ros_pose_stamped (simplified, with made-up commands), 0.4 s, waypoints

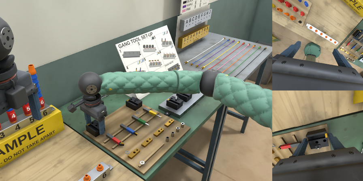R 809 -372 896, 0 0 -100, 95 -30 0, 72. L 744 6 1207, 0 0 -100, 0 -100 0, 110. Camera 350 268 1559, 33 -78 -53, -92 -40 0
right_pose: {position: {x: 0.8090, y: -0.3717, z: 0.8959}, orientation: {x: 0.807, y: 0.591, z: -0.001, w: 0.001}}
right_gripper: {position: 0.0719}
left_pose: {position: {x: 0.7435, y: 0.0059, z: 1.2071}, orientation: {x: -1.000, y: -0.001, z: 0.001, w: 0.001}}
left_gripper: {position: 0.1100}

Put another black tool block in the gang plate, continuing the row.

right_pose: {position: {x: 0.8091, y: -0.3722, z: 0.8981}, orientation: {x: 0.807, y: 0.591, z: -0.001, w: 0.000}}
right_gripper: {position: 0.0509}
left_pose: {position: {x: 0.7435, y: 0.0057, z: 1.2072}, orientation: {x: -1.000, y: -0.001, z: 0.001, w: 0.002}}
